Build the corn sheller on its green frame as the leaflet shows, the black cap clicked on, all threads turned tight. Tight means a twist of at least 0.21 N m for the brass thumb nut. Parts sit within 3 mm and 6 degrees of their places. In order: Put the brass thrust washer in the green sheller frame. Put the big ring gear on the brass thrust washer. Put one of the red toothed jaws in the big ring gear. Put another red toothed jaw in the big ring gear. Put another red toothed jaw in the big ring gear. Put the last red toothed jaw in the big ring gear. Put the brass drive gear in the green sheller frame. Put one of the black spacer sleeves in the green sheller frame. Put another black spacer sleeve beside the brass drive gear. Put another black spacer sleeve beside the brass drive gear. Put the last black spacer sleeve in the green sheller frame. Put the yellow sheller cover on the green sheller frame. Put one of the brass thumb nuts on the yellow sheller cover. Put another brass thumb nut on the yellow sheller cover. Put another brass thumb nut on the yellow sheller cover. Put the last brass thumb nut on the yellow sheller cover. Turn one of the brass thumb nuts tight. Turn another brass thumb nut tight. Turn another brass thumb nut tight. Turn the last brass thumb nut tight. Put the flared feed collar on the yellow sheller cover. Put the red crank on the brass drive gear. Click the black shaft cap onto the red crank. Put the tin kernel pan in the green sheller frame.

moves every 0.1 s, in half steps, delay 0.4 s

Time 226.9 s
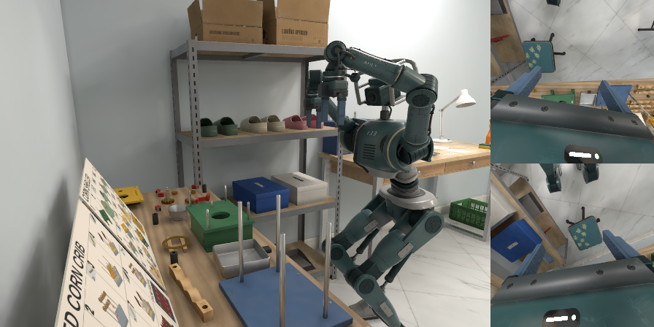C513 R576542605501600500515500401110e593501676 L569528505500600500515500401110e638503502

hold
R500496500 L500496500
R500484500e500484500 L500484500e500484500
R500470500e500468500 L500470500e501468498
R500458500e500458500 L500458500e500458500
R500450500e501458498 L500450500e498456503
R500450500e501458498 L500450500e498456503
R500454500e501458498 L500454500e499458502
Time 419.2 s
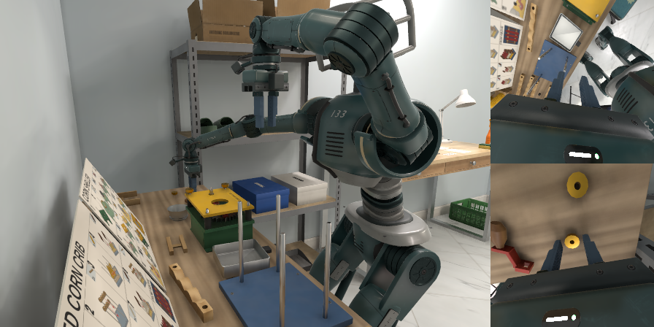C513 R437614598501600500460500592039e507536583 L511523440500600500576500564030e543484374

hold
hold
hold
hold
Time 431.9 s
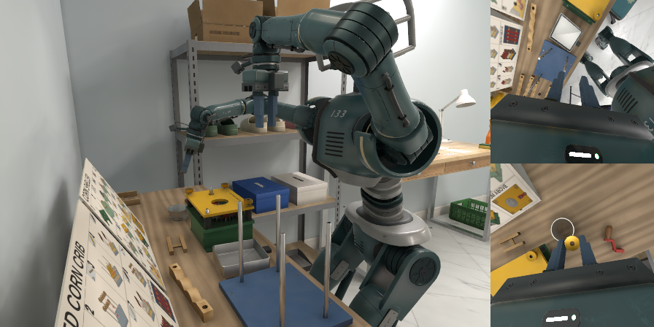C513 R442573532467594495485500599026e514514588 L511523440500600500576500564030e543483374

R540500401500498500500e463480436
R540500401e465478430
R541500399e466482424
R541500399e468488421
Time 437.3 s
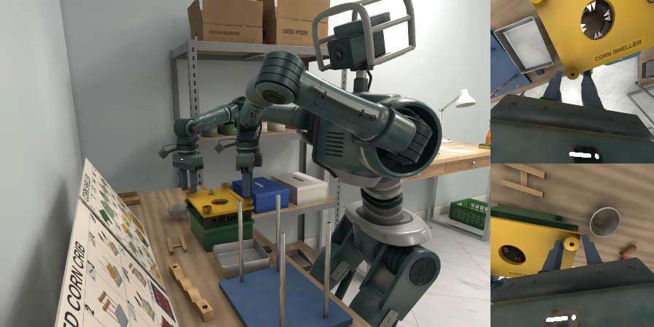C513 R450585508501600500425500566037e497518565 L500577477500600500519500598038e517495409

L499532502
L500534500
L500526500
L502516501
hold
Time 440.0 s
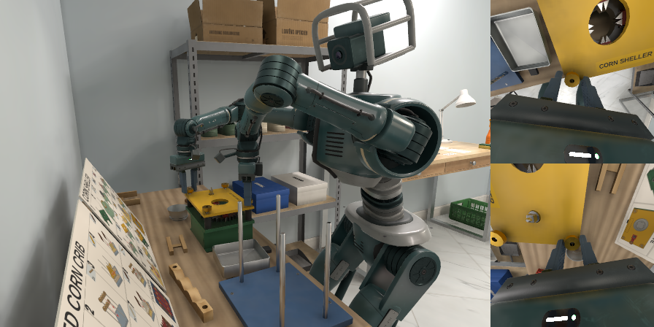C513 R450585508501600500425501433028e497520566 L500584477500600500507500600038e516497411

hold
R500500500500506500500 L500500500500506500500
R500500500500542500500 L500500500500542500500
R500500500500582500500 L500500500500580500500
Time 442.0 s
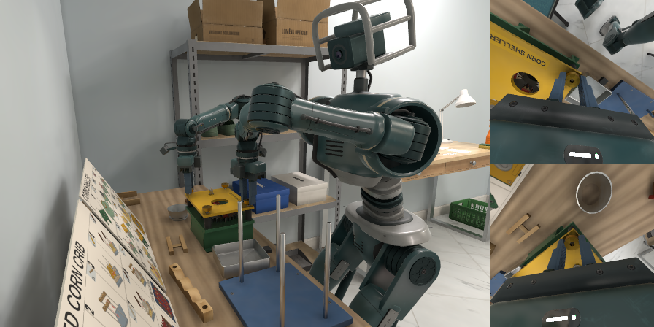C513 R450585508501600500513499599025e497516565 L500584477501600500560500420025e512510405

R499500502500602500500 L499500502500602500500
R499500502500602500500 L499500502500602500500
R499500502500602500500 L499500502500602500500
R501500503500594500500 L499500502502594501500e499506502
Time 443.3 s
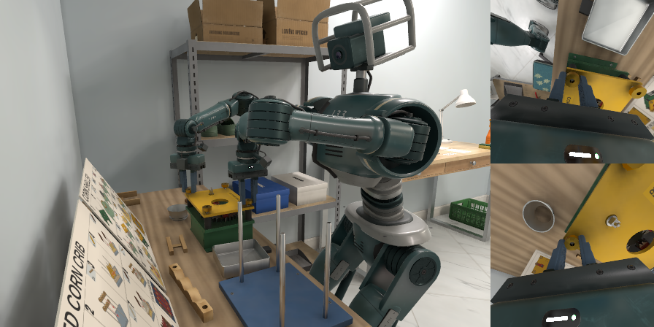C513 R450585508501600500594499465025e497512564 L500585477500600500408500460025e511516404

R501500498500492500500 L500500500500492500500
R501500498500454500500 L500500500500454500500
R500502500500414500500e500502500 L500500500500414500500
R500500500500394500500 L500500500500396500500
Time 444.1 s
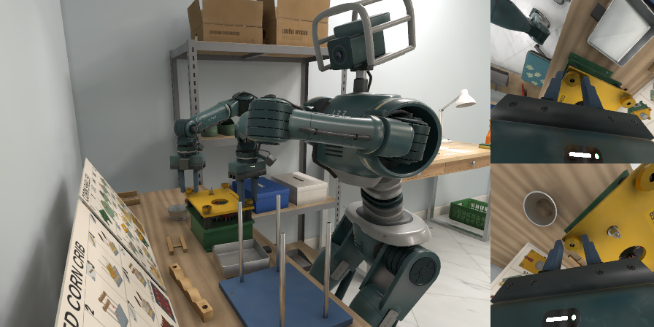C513 R450585508501600500600499498036e497513564 L500585477500600500427500432036e511516404

R500500500500390500500 L502500501500392500500
R500500500500392500500 L500500500500392500500
R500500500502392501500e500500500 L500500500500394500500
R500500500499392502500 L500500500500392500500
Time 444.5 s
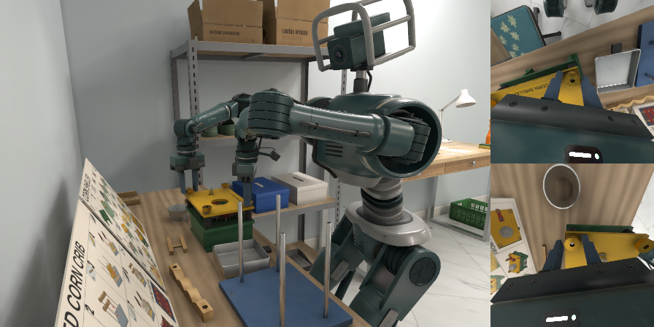C513 R450585508501600500570500571036e497515565 L500585477500600500498500400036e512512405

R500500500499392502500 L500500500500392500500e504480505
R500500500500392500500 L500500500500394500500
R500500500500392500500 L500500500500394500500
R500500500500392500500 L499500497500394500500
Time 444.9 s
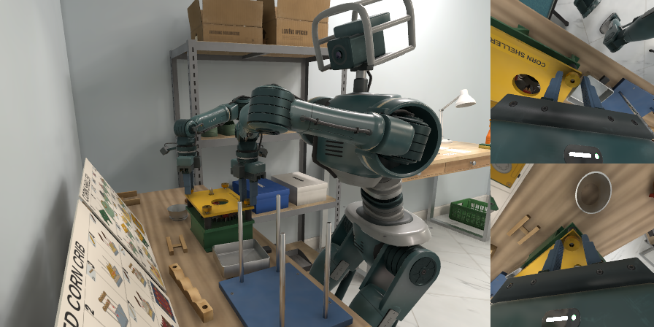C513 R450585508501600500495500600036e497516565 L500585477500600500572500430036e512510406

R500500500500392500500 L500498500500392500500e507476509
R500500500500392500500e500502500 L502500501500392500500
R500500500499392502500 L500500500500394500500
R500500500499392502500 L498500499500392500500
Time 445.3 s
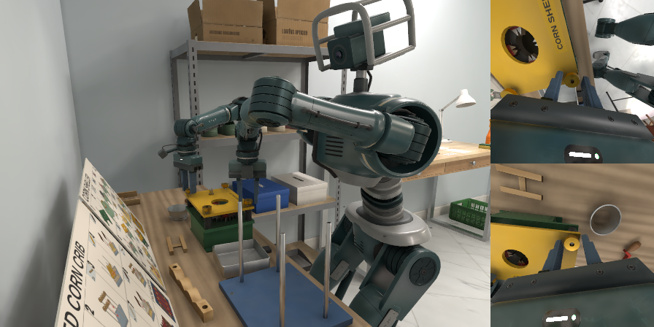C513 R450585508501600500424501564036e497518566 L500585477500600500600500504036e513506407

R500500500500390500500 L500500500500392500500
R500500500500390500500e498500499 L500500500500392500500e510472511
R500500500500392500500 L500500500500394500500
R500500500502392501500 L500500500500392500500
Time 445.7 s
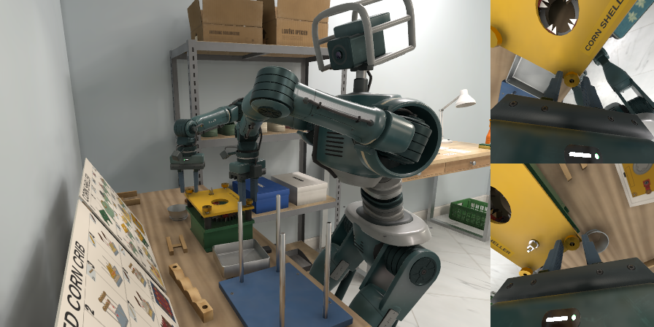C513 R450585508501600500401501488036e497519566 L500585477501600500566500575036e514501409

R500500500499392502500 L500500500500392500500
R500500500500392500500 L500500500500392500500
R500500500500392500500 L500500500500394500500
R500500500500390500500e500500500 L500500500500392500500e517466526
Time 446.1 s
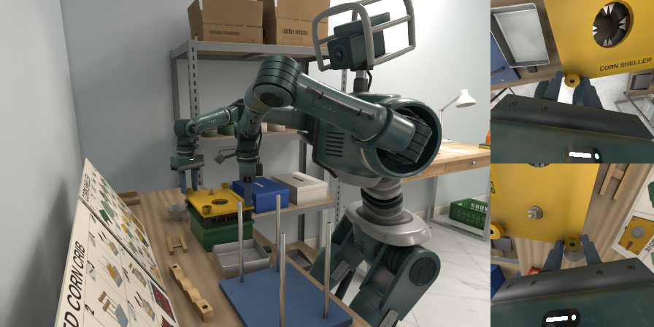C513 R450585508501600500433500425036e497520566 L500585477500600500500500600036e516496411

R500500500500400500500 L500500500500400500500
R500500500499438502500 L500500500500438500500
L500500500
hold
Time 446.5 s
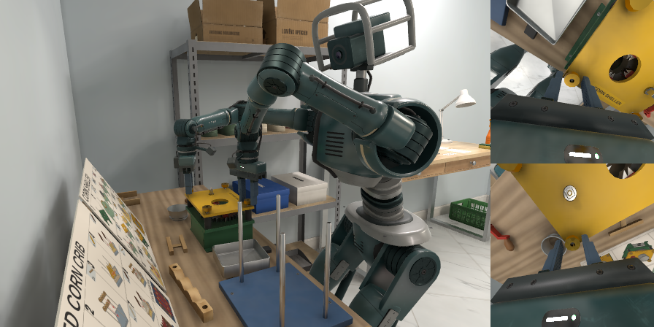C513 R450585508501600500519499402036e497522566 L500585477500600500421500561036e519490415

R500500500500500500478 L500500500500500500478
hold
L500500500
hold
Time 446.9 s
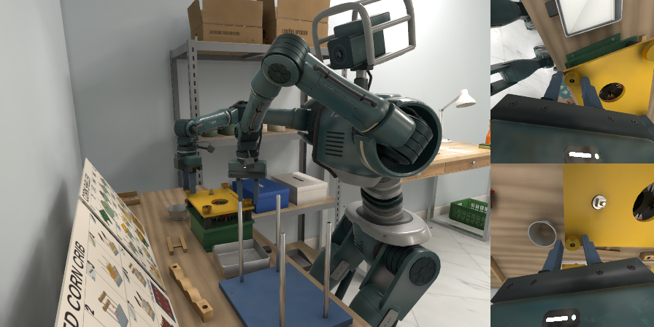C513 R450585508501600499563499422036e497522567 L500585477500600500402500517036e521486419

R500500500500508500500 L500500500500508500500
R500500500501546498500 L500500500500546500500
R500500500501586498500 L500500500500588500500
R500500500500606500500e499490497 L500500500500606500500
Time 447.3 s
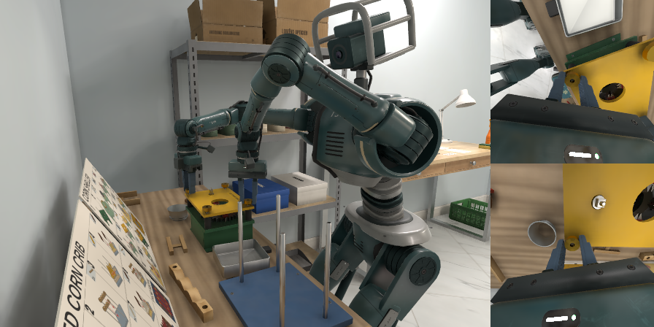C513 R450585508501600499563499422027e497522567 L500585477500600500401500517027e521486419

R499500502500608500500 L500500500500608500500
R499500502500610500500 L500500500500610500500
R499500502500608500500 L500500500500608500500
R499500502500610500500 L500500500500608500500
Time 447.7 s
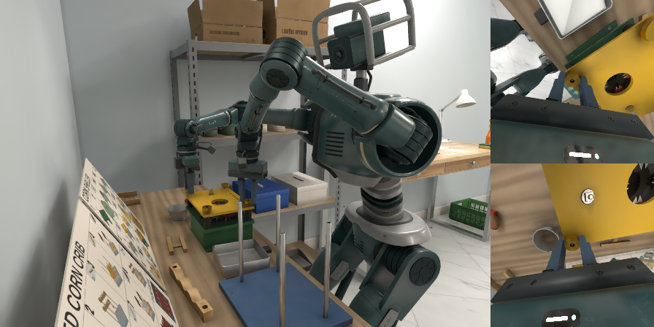C513 R450585508501600500533499406027e497522566 L500585477500600500413500550026e519489417

R499500502500608500500 L500500500500608500500
R499500502500610500500e499490497 L500500500500610500500e493522489
R499500502501608498500 L500500500500608500500
R499500502500610500500 L500500500500608500500
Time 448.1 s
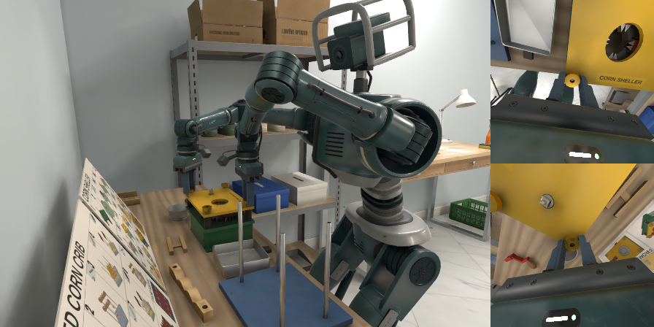C513 R450585508501600500454500411027e497521566 L500585477500600500477500597026e516496412

R499500502500610500500 L499500502500610500500
R499500502500608500500 L499500502500608500500
R499500502500608500500e501490498 L499500502500608500500e495516497
R501500503500608500500 L500500500500608500500
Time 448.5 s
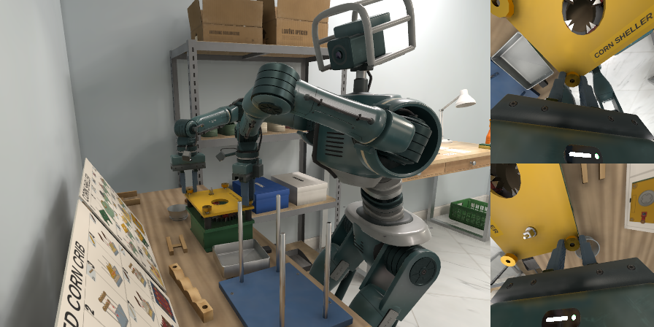C513 R450585508501600500404501473027e497519566 L500585477500600500555500583026e514501409

R501500503500610500500 L500500500500610500500
R501500503499608497500 L500500500500608500500
R502500501499610497500 L500500500500610500500
R502500501500610500500e500488496 L499500502500610500500e498512496
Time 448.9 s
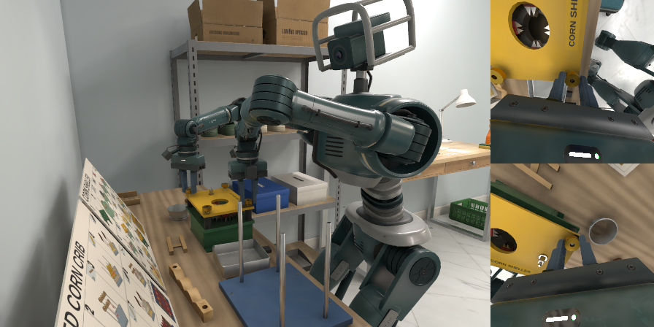C513 R450585508500600500415500552027e497518566 L500585477501600500599499517026e513506407

R502500501500608500500 L499500502500608500500
R502500501501608498500 L499500502500608500500
R502500501499610497500 L499500502500610500500
R500500500498610499500 L499500502500610500500
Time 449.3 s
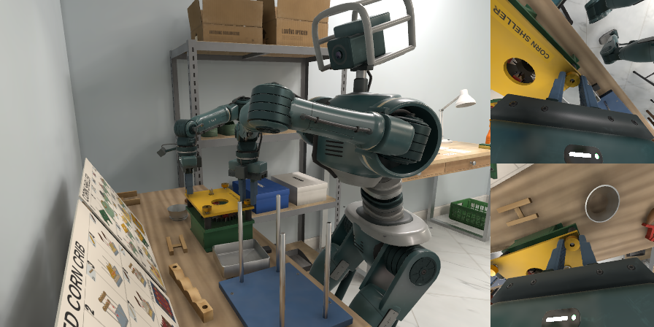C513 R450586508501600500481500598027e497517565 L500585477500600499579499439026e512510406

R500500500500610500500e500488496 L499500502500610500500e498508499
R500500500500610500500 L499500502500610500500
R500500500500608500500 L499500502500610500500
R500500500500608500500 L499500502500608500500
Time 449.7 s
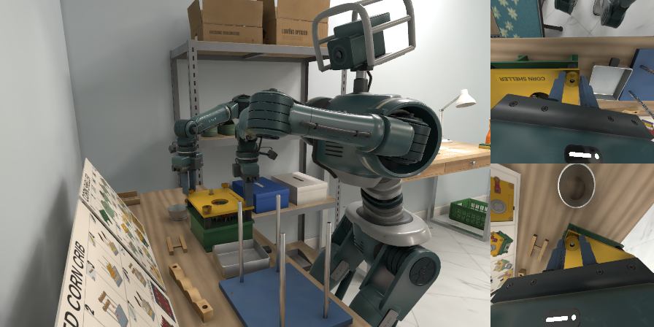C513 R450586508500600500559500581027e497516565 L500585477500600499509499400026e511513405

R500500500498602499500 L499500502500602500500
R500500500498564499500 L499500502500564500500
hold
R500500500500504500500
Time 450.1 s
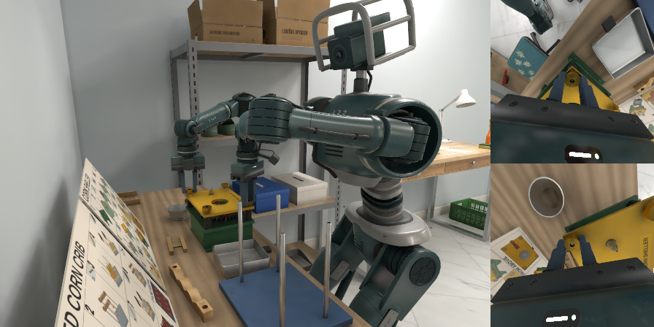C513 R450586508500600500599500512027e497514564 L500585477500600500433500426026e511516404

L499500502502500501500
hold
hold
R500500500500500500510 L499500502500500500510
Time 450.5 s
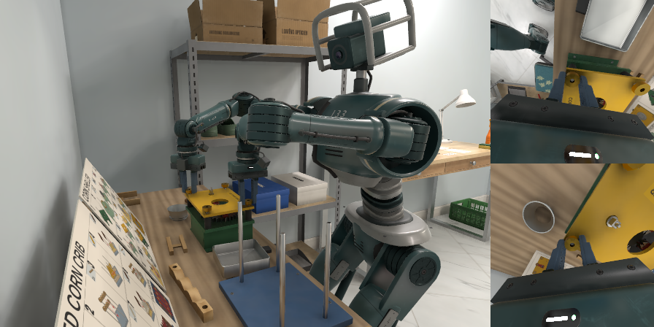C513 R450586508500600500593500464027e497513564 L500585477500600500406500466026e511518404

hold
hold
hold
R500500500501492498500 L501500498500492500500
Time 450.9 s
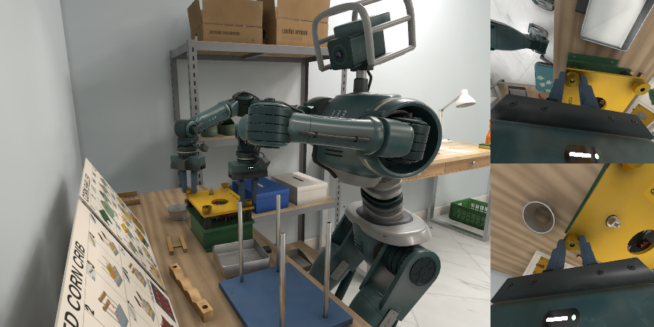C513 R450586508500600500593500464027e497513564 L500585477500600500406500466026e511518404

R500500500500454500500e499498497 L501500498500454500500e502488501
R500500500500414500500 L500500500500412500500
R499500502500394500500 L502500501500394500500
R499500502500392500500 L500500500501392498500
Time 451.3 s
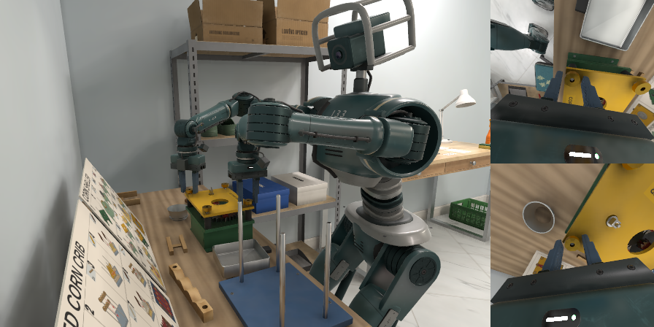C513 R450586508500600500593500464037e497513564 L500585477500600500406500467036e511518404

R500500500502392501500 L500500500501392498500
R500500500502390501500 L500500500500390500500e502482504
R500500500500392500500 L500500500500392500500
R500500500499392502500 L500500500500392500500
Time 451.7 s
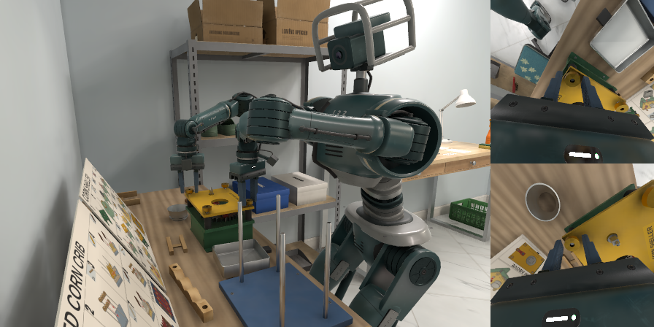C513 R450586508501600500599499517037e497514564 L500585477500600500437500422036e511515404

R500502500500390500500e501504503 L500500500500390500500
R500500500500390500500 L500500500500392500500
R500498500500390500500 L500500500500392500500
R500500500502390501500 L500500500502390501500
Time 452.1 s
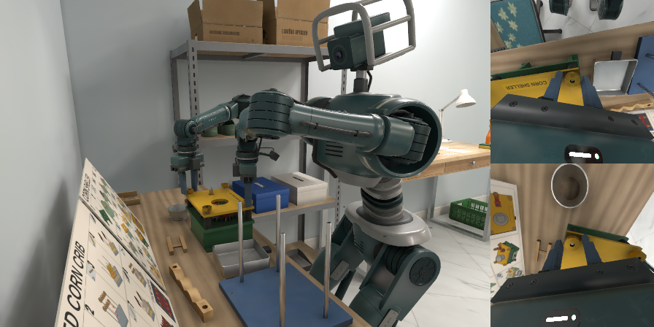C513 R450585508501600501555499584037e497516565 L500585477500600500513500401036e512512405

R500500500501392503500 L500500500502390501500e505478503
R501500498500392500500 L500500500500392500500
R500500500500392500500e500500500 L500498500500392500500
R499502502500392500500 L500500500500392500500
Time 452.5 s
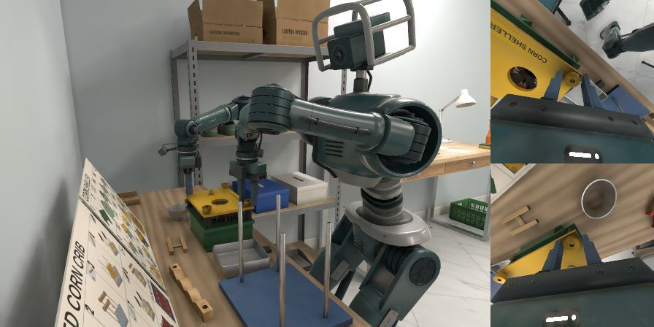C513 R450586508500600500475500597037e497517566 L500585477500600500582500443036e512510406

R500500500500390500500 L500500500501392498500
R500500500500390500500 L500500500500390500500
R500500500500392500500 L500500500500392500500e507474511
R500500500502392501500 L502500501500392500500
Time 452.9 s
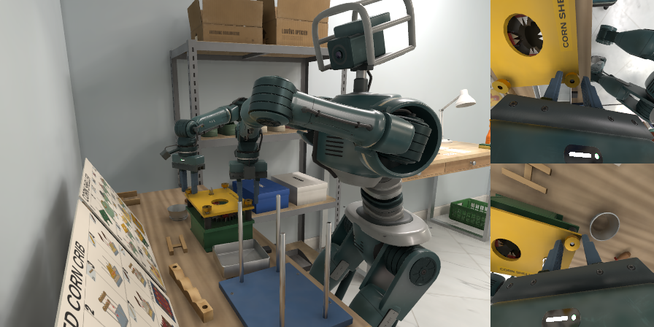C513 R450586508500600500412500548037e497518566 L500585477500600500598500521036e513506407

R500500500502392501500 L500498500500392500500
R500500500500392500500e500500500 L500500500500392500500
R500500500500392500500 L500500500500392500500
R500500500500390500500 L500500500500390500500
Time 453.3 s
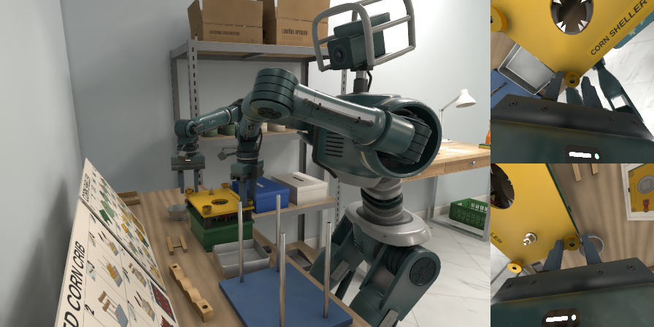C513 R450586508500600499402500478037e497520566 L500585477500600500559500580036e514502409

R500500500500392500500 L500500500500392500500
R500500500500392500500 L500500500500392500500
R500500500500390500500e500502500 L500500500500390500500
R500500500502398501500 L500500500500398500500
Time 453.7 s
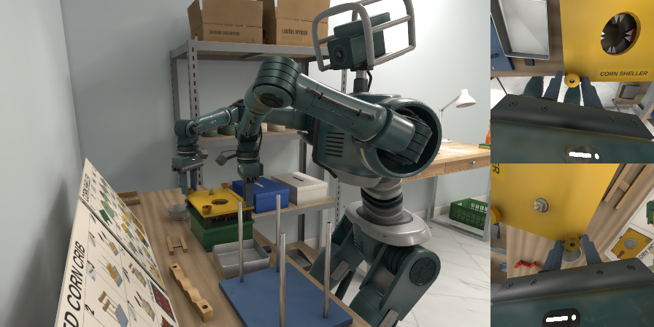C513 R450586508500600500459500409037e497521566 L500585477500600500472500596036e516496412

R500500500502436501500 L500500500500438500500
R500500500500478500500 L498500499500478500500
L500500500
R500500500500500500477 L500500500500500500478
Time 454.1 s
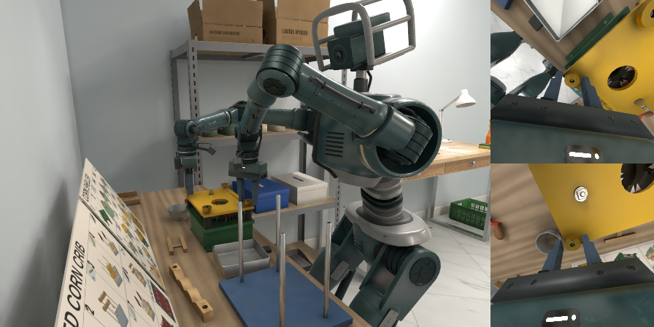C513 R450586508501600499539499408037e497522566 L500585477500600500410500545036e518491416

hold
hold
hold
R500500500500508500500 L500500500500508500500
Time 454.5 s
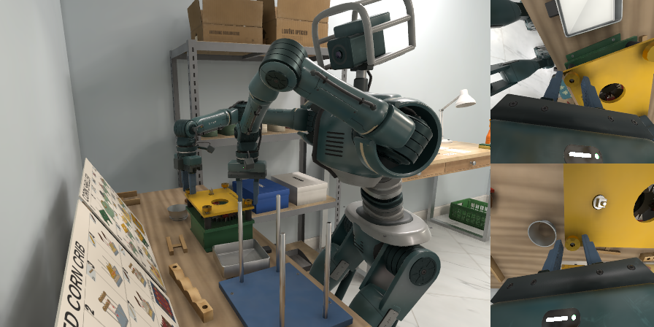C513 R450586508501600500563499423037e497522566 L500585477500600500402500517036e519488417

R500500500500546500500 L500500500500546500500
R500500500500588500500 L500500500500588500500
R500500500498606499500e502490501 L500500500500606500500
R500500500498608499500 L500500500500608500500
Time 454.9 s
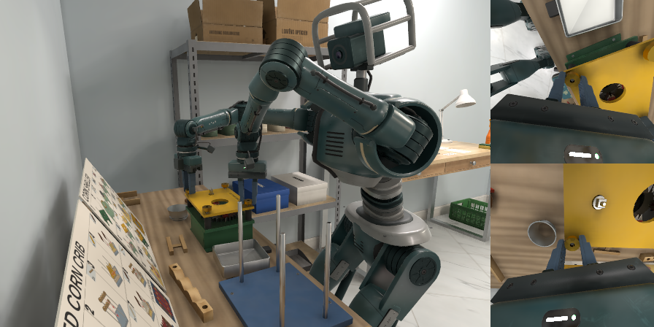C513 R450586508501600500563499423027e497522566 L500585477500600500402500517027e519488417

R499500502500610500500 L500500500500610500500e490524485
R499500502500610500500 L500500500500610500500
R499500502500610500500 L500500500500610500500
R499500502500610500500 L500500500500608500500
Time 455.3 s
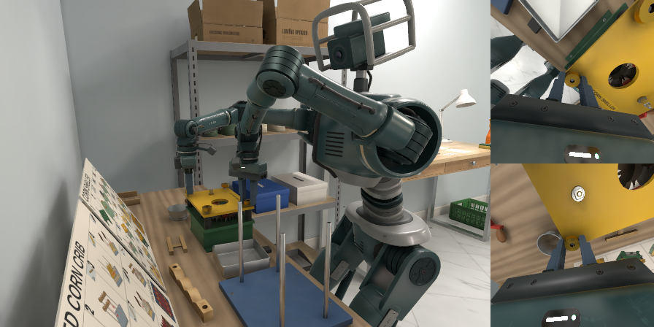C513 R450586508501600500515499401026e497521566 L500585477500600500425500566027e517493414

R499500502500608500500 L499500502500608500500
R499500502500608500500e502492501 L499500502500608500500
R499500502500610500500 L499500502500610500500
R499500502498608499500 L499500502500608500500
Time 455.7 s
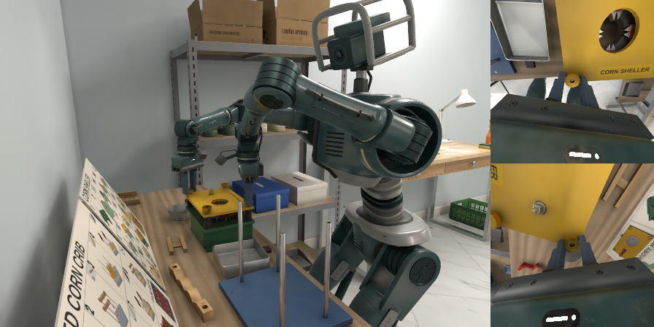C513 R450586508500600500437500422026e497521566 L500585477500600500498500600027e515498410

R499500502498608499500 L499500502500608500500e497514493
R499500502500610500500e501488498 L499500502500610500500
R499500502500610500500 L499500502500608500500
R499500502500608500500 L499500502500608500500
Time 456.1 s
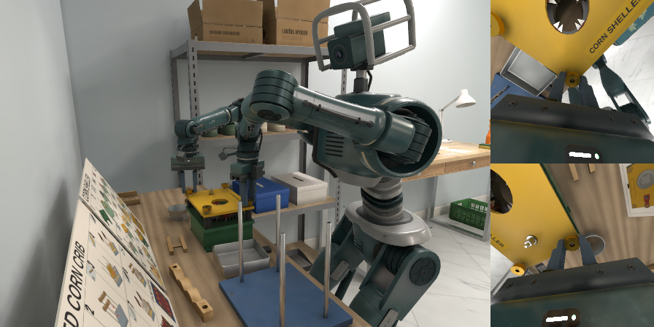C513 R450586508500600500400500494026e497519566 L500585477500600500572500570027e513504408

R499500502500608500500 L499500502500608500500
R499500502498608499500 L499500502500608500500
R501500503498610499500e500490496 L499500502500610500500e498510496
R501500503498610499500 L499500502500610500500
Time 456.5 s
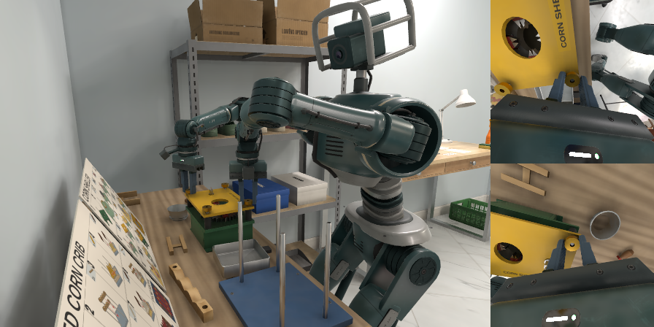C513 R450586508500600500427500569026e497518566 L500585477500600500600500495027e512508406

R502500501500610500500 L499500502500610500500
R500500500500608500500 L499500502500608500500
R500500500498610499500 L499500502500610500500
R500500500498608499500e500488496 L499500502500608500500e499506497
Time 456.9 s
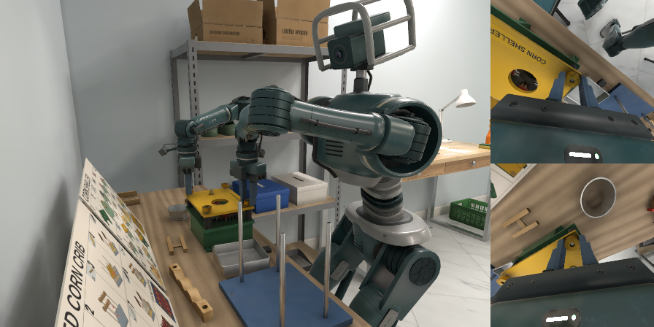C513 R450586508500600500501500600026e497517565 L500585477500600500565500424027e512511405

R500500500498608499500 L499500502500608500500
R500500500500610500500 L499500502500610500500
R500500500498610499500 L499500502500610500500
R500500500498602499500 L499500502500602500500
